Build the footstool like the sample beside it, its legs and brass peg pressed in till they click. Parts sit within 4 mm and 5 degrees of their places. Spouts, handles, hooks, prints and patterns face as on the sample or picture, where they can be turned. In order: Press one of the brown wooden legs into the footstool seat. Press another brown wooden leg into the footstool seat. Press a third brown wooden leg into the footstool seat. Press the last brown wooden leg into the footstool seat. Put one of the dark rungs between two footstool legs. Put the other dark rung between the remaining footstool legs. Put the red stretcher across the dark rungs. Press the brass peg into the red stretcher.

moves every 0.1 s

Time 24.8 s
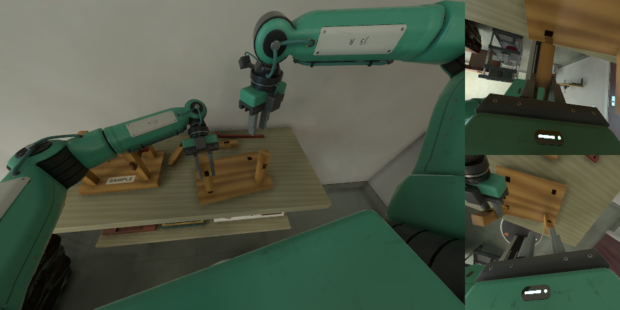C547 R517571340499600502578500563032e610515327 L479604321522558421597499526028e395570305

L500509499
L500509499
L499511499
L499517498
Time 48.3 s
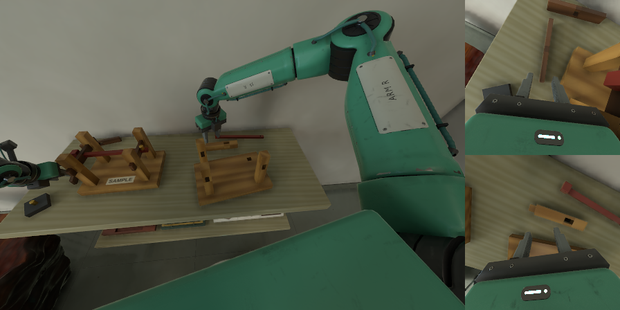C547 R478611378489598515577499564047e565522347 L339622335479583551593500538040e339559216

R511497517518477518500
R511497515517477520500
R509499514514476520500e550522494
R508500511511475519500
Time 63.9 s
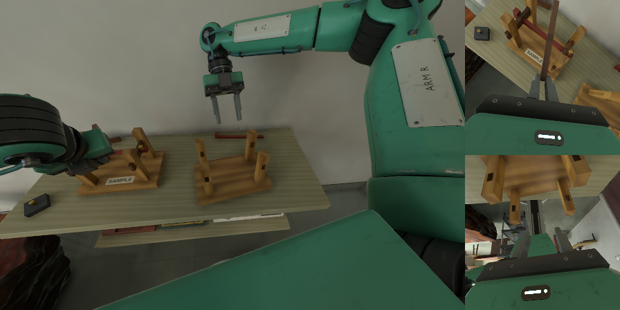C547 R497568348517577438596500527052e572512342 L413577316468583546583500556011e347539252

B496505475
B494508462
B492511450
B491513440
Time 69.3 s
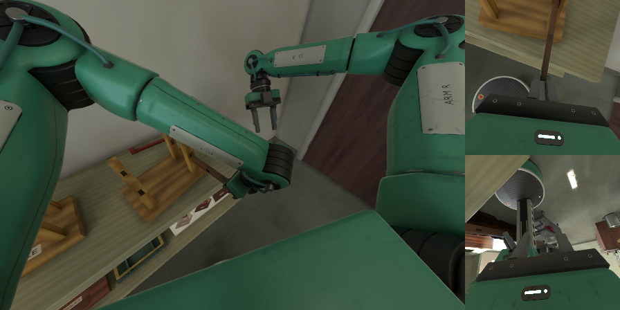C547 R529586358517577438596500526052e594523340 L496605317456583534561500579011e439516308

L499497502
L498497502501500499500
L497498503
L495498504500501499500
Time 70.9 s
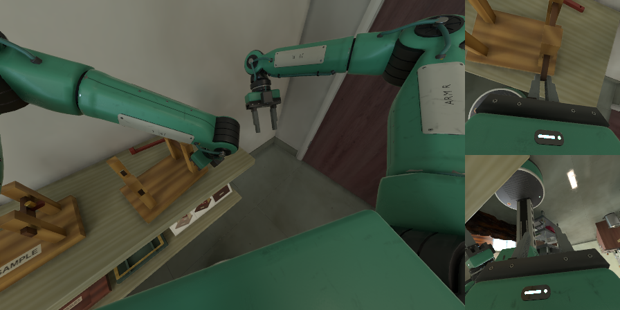C547 R530586358517577438596500526052e594523340 L471605339458584534562499578011e413516304

L484499512
L484499511
L488499508
L493499504
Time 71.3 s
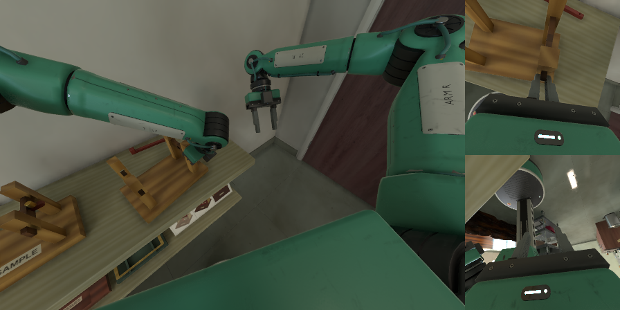C547 R530586358517577438596500526052e595523339 L465604343458584534562499578011e408517303

L497499501
hold
hold
L499499499500500500520
hold
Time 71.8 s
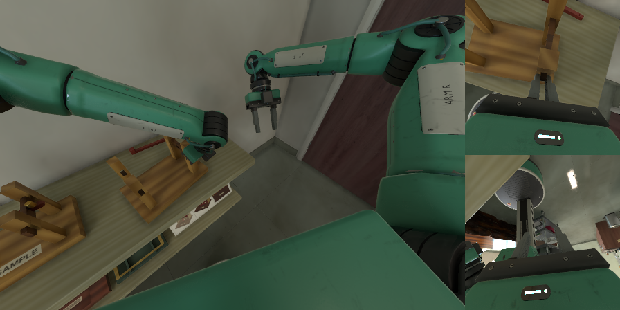C547 R530586358517577438596500526052e595523339 L465604344458584534562499578017e408517303

hold
hold
R499499500501500500500 L500499498
R497496505504500501500 L503497496
R495493513508500502500 L505493493
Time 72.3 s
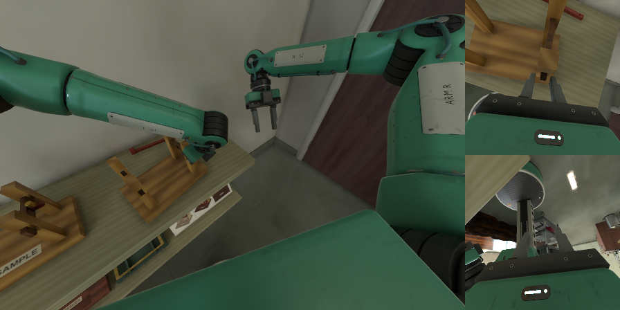C547 R529586359516578440596500526052e595522339 L465604343458584534562499578031e408517302

R492488525514500504500 L505486488500503500500e502489495
R488483536520500505500 L503478484500507500500
R485478546525500507500 L495467479500513500500
R483476552528500508500e492484496 L486459476500518499500
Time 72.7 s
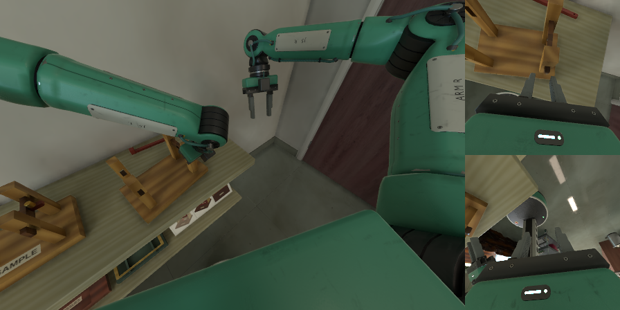C547 R525580371511590459596500526052e593518338 L466597338460584537568500574031e405509298

R484476550527500507500 L479454474500522499500
R486479543524500506500 L475452473500524500500
R490485532518500505500 L472454473499523500500
R494489521512500503500 L469460474498521500500
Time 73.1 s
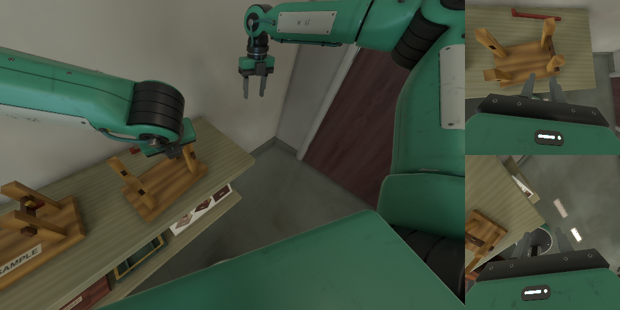C547 R519571393501600496596500527052e592513337 L456575326477584549590499544031e383501278

R497494510 L461472476498518499500e442508442
L453482477498515499500
L447492477497511499500
L443498478496509499500
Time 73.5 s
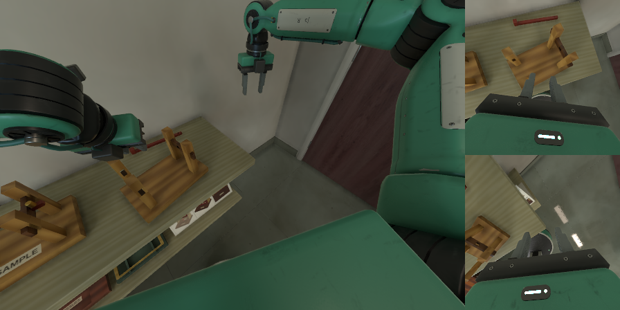C547 R519570396500600500596500526052e591513337 L440567318488585551597499524031e358509252

L441500479496508500500e458541434
L441500478496507500500e467541432
L442500478496507500500
L442500479497508500500
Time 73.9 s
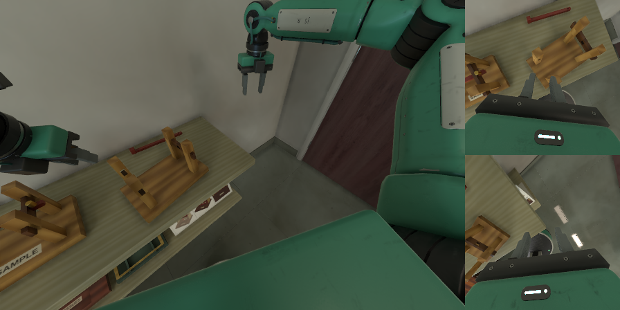C547 R519570396500600500596500526052e591513337 L415567309495588547599499512031e343528223

L442500479497508500500
L442500478496508501500
L441500479496508501500
L442500479496508501500
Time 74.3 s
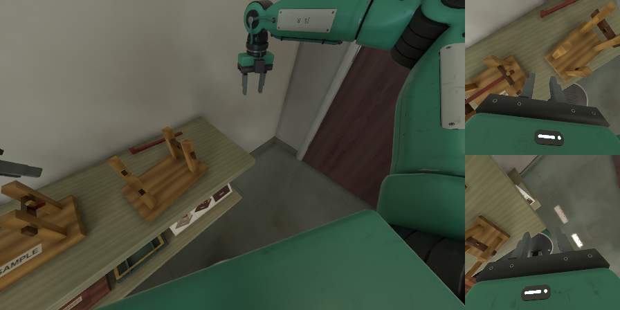C547 R519569396500600501596500526052e591513337 L386567299501591542600500499031e340547200

L442500479496508501500
L442500479496508501500
L441499479497508501500
L442499479497508501500
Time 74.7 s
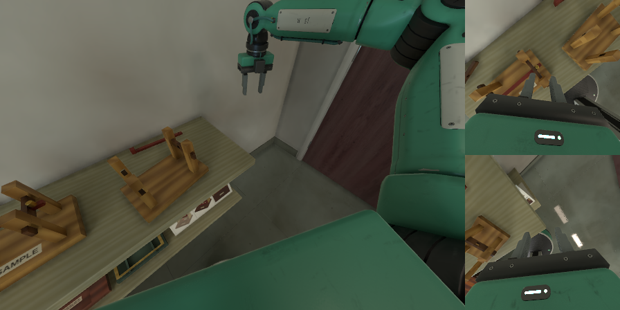C547 R519570396500600500596500526052e591513337 L360568290505593537599500487031e343557187

L442499478496508502500e504511490
L442499479496508502500e503509496
L441499480496508502500
L441499480496508502500
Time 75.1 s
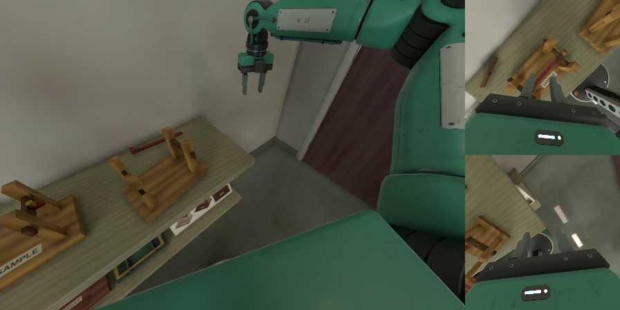C547 R519569396500600501596500526052e591513337 L335568280508595531597500475031e345562183

L441500479496507502500
L443502480496507503500
L445509483496507503500
L448518487495507503500
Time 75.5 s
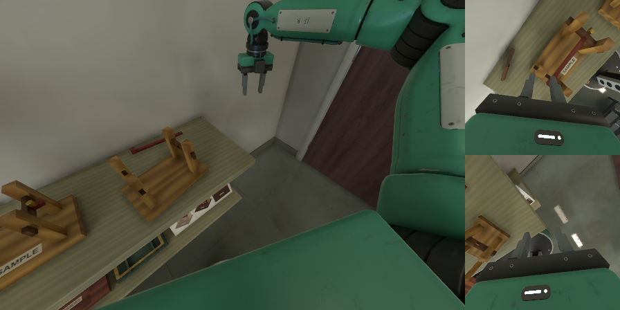C547 R519570396500600501596500526052e591513337 L310571272510596525593500464031e344560184

L453529492494507504500
L456538495494506504500
L458543497494505504500
L458545497494505505500
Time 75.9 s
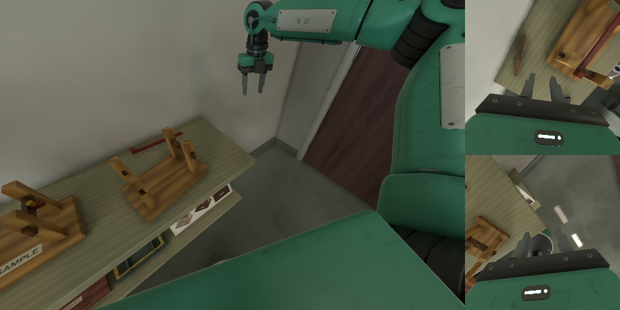C547 R519570396500600501596500526052e592513337 L290587268509598516590499456031e342556189

L458546497494506505500
L459545498494506505500
L459545498494505505500e494488539
L461544499494505505500e495490545
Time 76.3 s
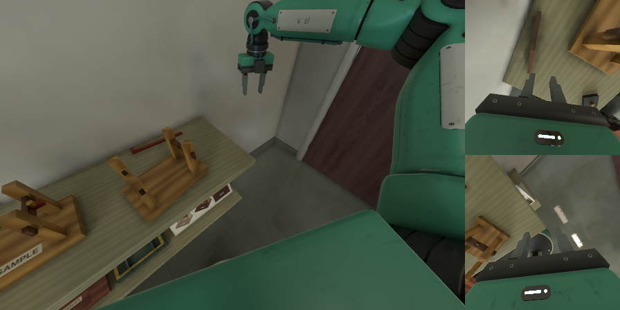C547 R519570396500600501596500526052e592513337 L272608267505600507586499449031e340553201

L468539499496504505500e495497543
L477535500497503504500e498504537
R501498499501500501500 L488524501498502503500
L496514502
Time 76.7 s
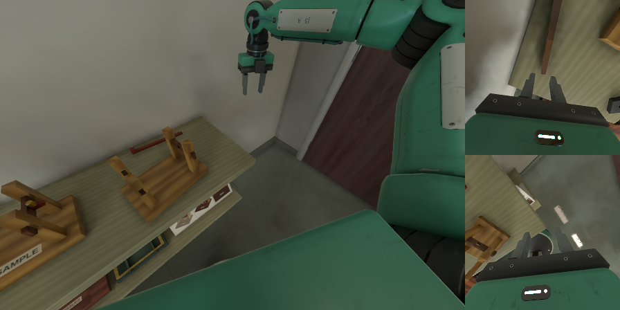C547 R519569396500600501596500526052e592513337 L262623266501600501583500445031e339553215

R502499498500500500500 L500505501
hold
hold
hold
hold
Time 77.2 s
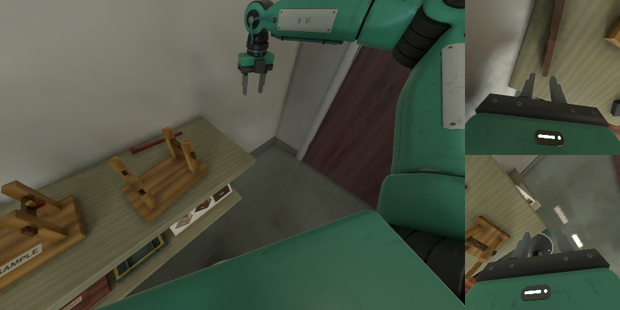C547 R519569396500600501596500526052e592513337 L261625266500600501583501445031e339553216

R502500500
R503500500 L503497501
R504500500 L504497501
hold
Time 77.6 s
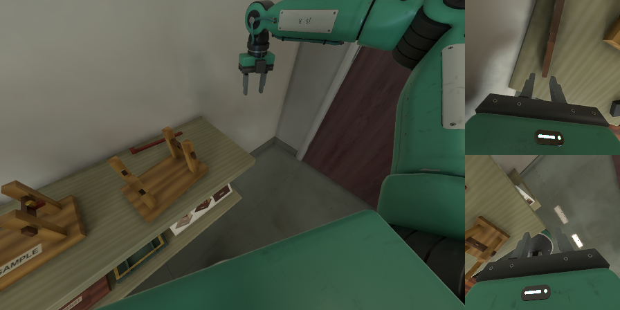C547 R520570396500600501596500526052e592513337 L262624267500600501583501445031e339553216

hold
hold
L502502499
L503506497
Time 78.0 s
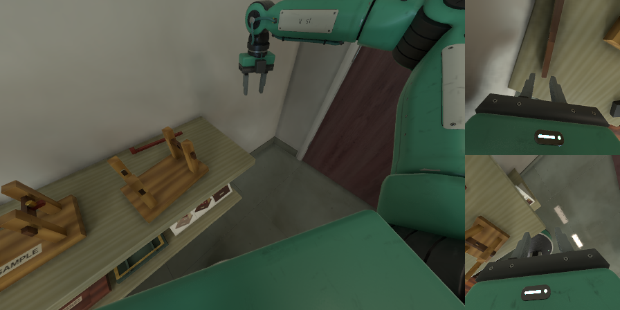C547 R520570396500600501596500526052e592513337 L262625267500600501583501445031e339553215

L503511496
L502514496
L501515497
L501514499500500501500
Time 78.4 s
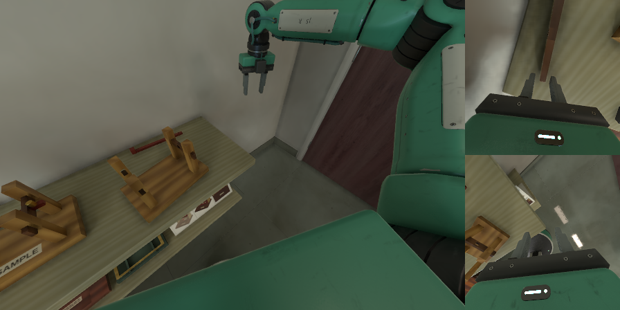C547 R520570396500600501596500526052e592513337 L262632266500600501583501445031e339555215

L502510500
L502505499
hold
hold
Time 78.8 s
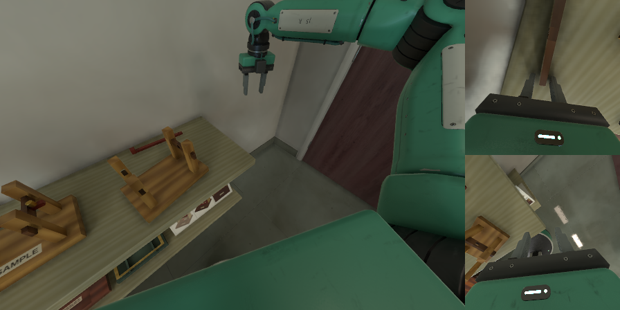C547 R520570396500600501596500526052e592513337 L262635266499600501583501445031e339556216

L501498500500500500469
hold
hold
hold
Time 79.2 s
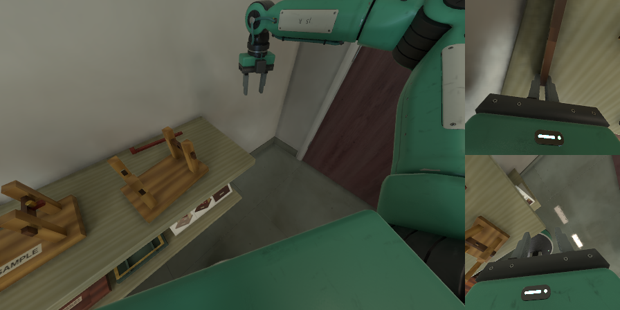C547 R520570396500600501596500526052e592513337 L262635266500600501583501445011e339556216

hold
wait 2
L502493499
L503487499
L507477501500501500500
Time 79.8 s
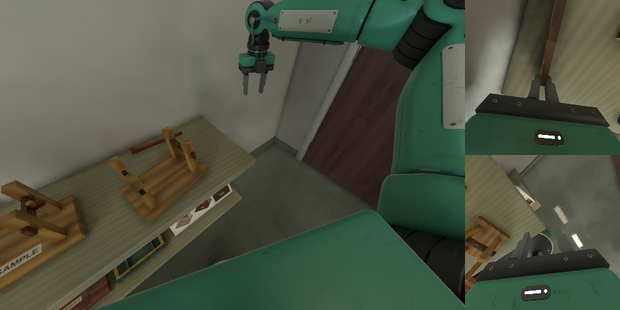C547 R520570396500600501596500526052e593513337 L263632265499600501583501445011e339555215

L513468505500502500500
L523462510500503500500
L532460515500505500500
L539460519500507499500
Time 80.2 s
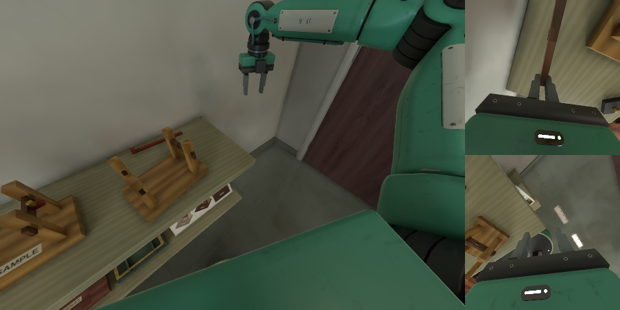C547 R520570396500600501596500526052e593513337 L269620269499600501581501442011e340552205

L543461521500507499500
L545461522500507499500
L545461522500507499500
L545461521500507499500
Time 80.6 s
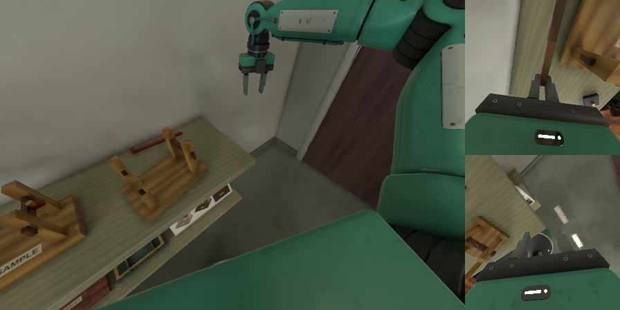C547 R520570396500600501596500526052e592513337 L289601279499600501574501432011e340552200

L545461522500508500500e500490506
L546464524500509499500e499487511
L546468526500510499500
L546477530500513499500
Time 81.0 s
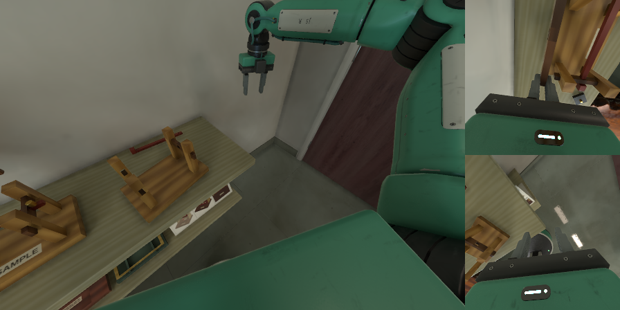C547 R520570396500600501596500526052e592513337 L308586289499600501564501423011e340548202

L546484534500515499500
L547492538500517499500
L546497540500519500500e501481532
L546499541500520500500
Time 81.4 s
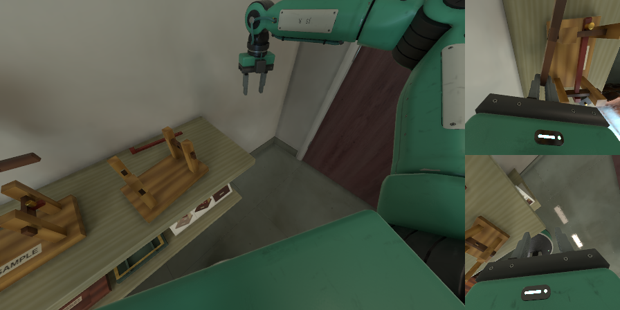C547 R519570396500600501596500526052e592513337 L327583305499600500543501410011e340542213

L546499542501520500500
L544504542501522499500
L539509543500524499500
L535515545500526500500
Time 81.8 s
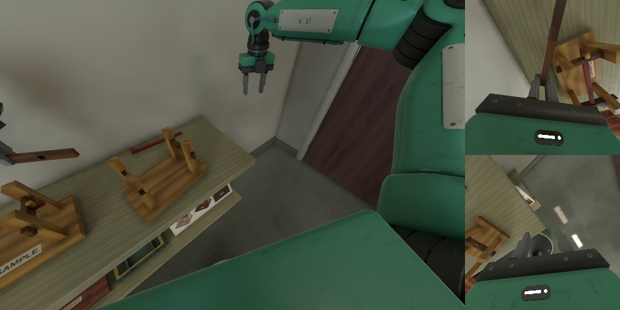C547 R519570396500600501596500526052e592513337 L345585324500600500511500401011e342536231

L531521546501528500500e511497549
L528525547501529500500e514499550
L527527547501530500500e517502552
L526526545501529500500
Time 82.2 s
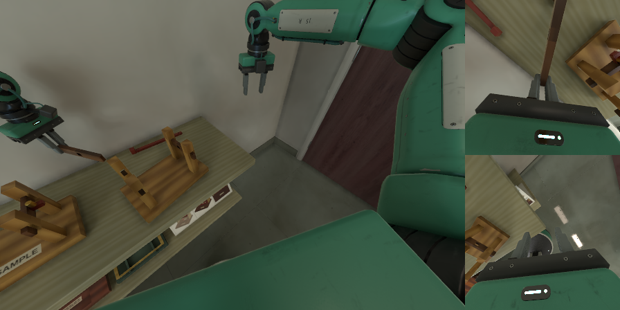C547 R519570396500600501596500526052e592513336 L358595344500600500469500405011e347536251

L526524541501527500500
L524520530500522500500
L521514518500516500500
L514506507501509500500
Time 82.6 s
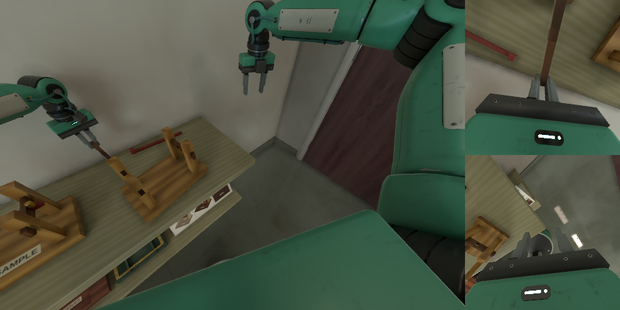C547 R520570396500600501596500526052e592512336 L368604358500600500440500420011e354539266

L509502499501504500500
hold
L501499498
hold
hold
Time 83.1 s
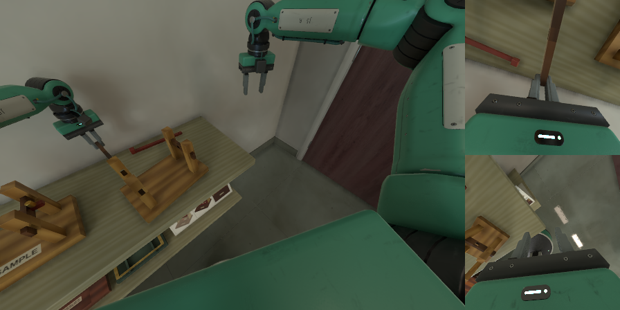C547 R520570396500600501596500526052e592513336 L370605358500600501437501423011e354539266

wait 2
L500499498
hold
L500499498
hold
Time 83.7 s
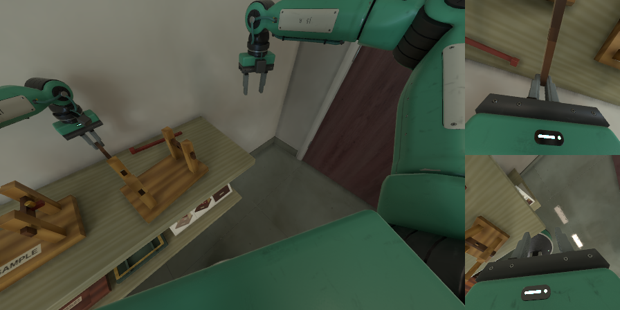C547 R519570396500600501596500526052e592513336 L370605358500600501437501422011e354540266

L500499499
hold
L501499499
hold
L502499498
L504499496
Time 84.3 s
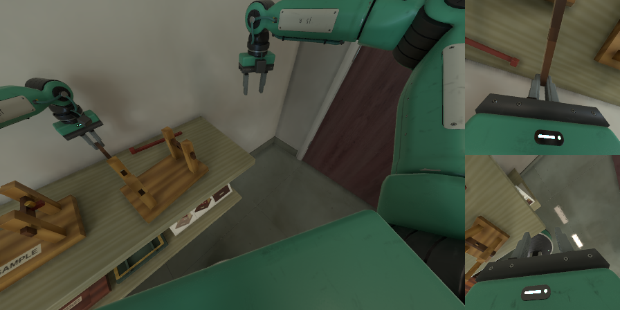C547 R519570396500600501596500526052e592513336 L370605358500600501437501422011e354540266

L505499495
L507499494
L511499491
L517499486
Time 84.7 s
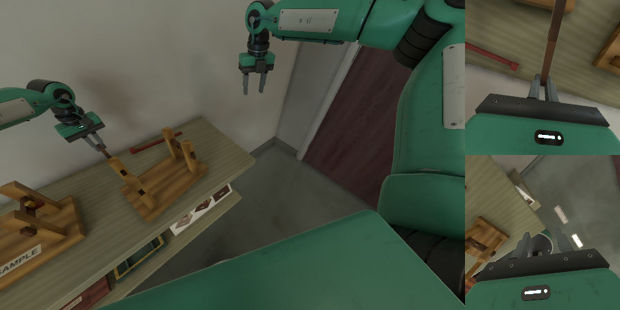C547 R520570396500600501596500526052e592513336 L374605355500600501437501422011e353539264

L522499481
L526500478
L528500477e497496493
L528500477e498495494
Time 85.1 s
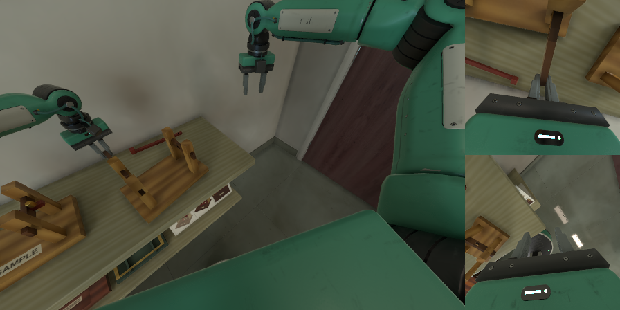C547 R519570396500600501596500526052e592513336 L385606346500600501437501422011e351538260

L525499478
L520500482
L516499486
L512499489
